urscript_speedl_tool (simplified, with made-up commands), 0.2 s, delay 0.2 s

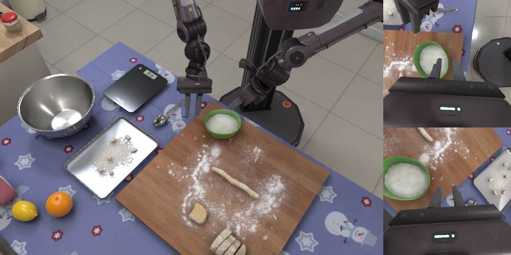R 6 913 701, -8 82 -56, -94 -25 -23, 26. L 155 904 731, -50 86 10, 57 24 79, 26. Camera 1019, 0 82 57, 100 0 0

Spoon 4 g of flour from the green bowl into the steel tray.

right: speedl(in_tool([-0.087, 0.033, -0.016, -0.20, -0.15, 0.69]), a=5)
right: rq_move(195)
left: speedl(in_tool([0.000, 0.000, 0.000, 0.00, 0.00, 0.00]), a=5)
left: rq_move(195)
